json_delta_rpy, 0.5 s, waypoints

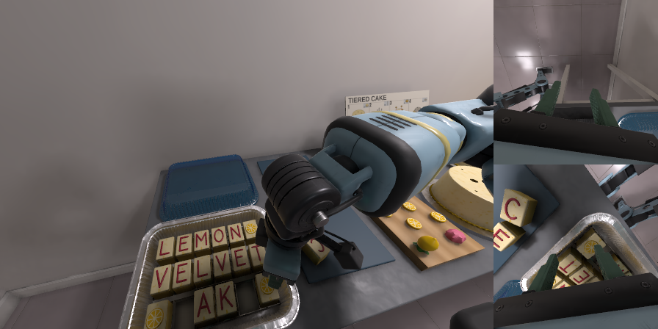R 344 -100 96, 0 0 -100, -89 46 0, 61. L 354 382 159, 1 -1 -100, 98 -19 1, 50. Base. Head -10 38. Camera 221 -16 454, 77 -14 -62, -18 -98 0

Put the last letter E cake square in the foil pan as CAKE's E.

{"right": {"position": {"x": 28.6, "y": -28.6, "z": 2.6}, "rotation": {"roll": 0.1, "pitch": 0.0, "yaw": -43.9}}, "left": {"position": {"x": -0.2, "y": 0.0, "z": -0.3}}}
